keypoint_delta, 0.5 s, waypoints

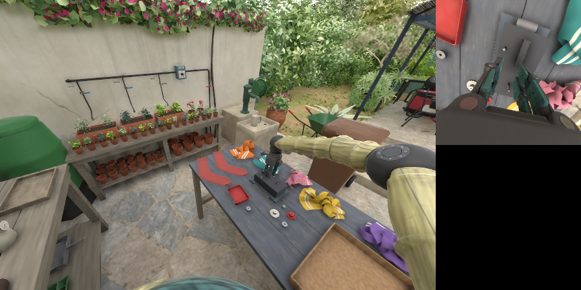R 331 670 669, -1 100 -1, 83 1 56, 31. Base. Camera 810, 0 56 83, 100 0 0

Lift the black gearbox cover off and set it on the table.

R495504533502500504502499504 B500500500
